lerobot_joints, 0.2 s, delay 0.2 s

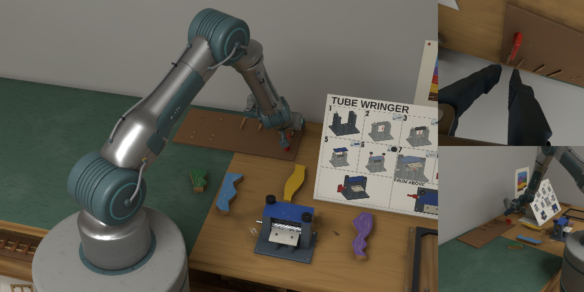R joints 12 54 99 130 26 -152, 758 -65 95, 71 19 -67, -26 96 0, 20. Torso joints 265. Base. Camera -662 -732 1238, 66 43 -62, 52 -85 -3
{"j1.pos": 11.6, "j2.pos": 53.8, "j3.pos": 98.7, "j4.pos": 129.7, "j5.pos": 25.6, "j6.pos": -151.7, "grip.pos": 22, "t1.pos": 264.8, "forward.pos": 0.0, "left.pos": 0.0, "turn_left.pos": 0.0}

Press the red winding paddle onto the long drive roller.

{"j1.pos": 11.7, "j2.pos": 57.7, "j3.pos": 97.8, "j4.pos": 133.5, "j5.pos": 26.5, "j6.pos": -155.6, "grip.pos": 22, "t1.pos": 264.8, "forward.pos": 0.0, "left.pos": 0.0, "turn_left.pos": 0.0}
